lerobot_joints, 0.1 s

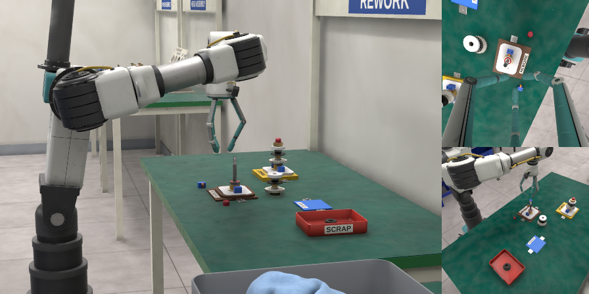R joints 111 -5 -93 73 -76 90 93, 479 214 135, -1 0 -100, -96 28 0, 35, tips 0 -24 200, 21 12 200, -21 12 200. Torso joints 248. Camera -47 -1779 533, 25 95 -19, 97 -26 0
{"j1.pos": 110.6, "j2.pos": -4.7, "j3.pos": -92.9, "j4.pos": 72.8, "j5.pos": -76.5, "j6.pos": 90.3, "j7.pos": 93.2, "grip.pos": 20, "thumb_x.pos": 0.0, "thumb_y.pos": -23.6, "thumb_z.pos": 199.9, "index_x.pos": 21.1, "index_y.pos": 12.2, "index_z.pos": 199.5, "middle_x.pos": -20.6, "middle_y.pos": 11.7, "middle_z.pos": 199.7, "t1.pos": 248.5}

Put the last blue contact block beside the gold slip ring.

{"j1.pos": 108.3, "j2.pos": -9.2, "j3.pos": -91.6, "j4.pos": 70.0, "j5.pos": -79.0, "j6.pos": 90.8, "j7.pos": 57.6, "grip.pos": 20, "thumb_x.pos": 0.0, "thumb_y.pos": -24.2, "thumb_z.pos": 199.7, "index_x.pos": 21.5, "index_y.pos": 12.2, "index_z.pos": 199.6, "middle_x.pos": -20.2, "middle_y.pos": 11.6, "middle_z.pos": 199.7, "t1.pos": 248.5}
